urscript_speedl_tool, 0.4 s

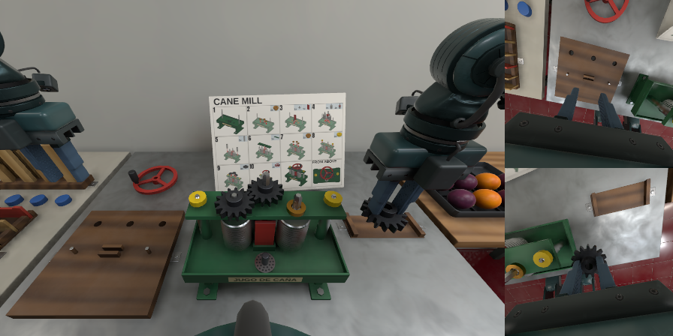R 217 240 212, 0 100 0, 100 0 2, 27. L -329 221 268, 0 100 0, 100 0 1, 37. Base. Head 0 38. Camera 433, 0 61 79, 100 0 0

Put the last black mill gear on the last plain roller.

speedl(in_tool([0.028, -0.157, -0.108, 0.00, 0.00, -0.20]), a=5) # right
rq_move(255) # right
speedl(in_tool([0.000, 0.000, 0.000, 0.00, 0.00, 0.00]), a=5) # left
rq_move(169) # left
set_base([0.000, 0.000, 0.000])
set_head([0.00, 0.00])
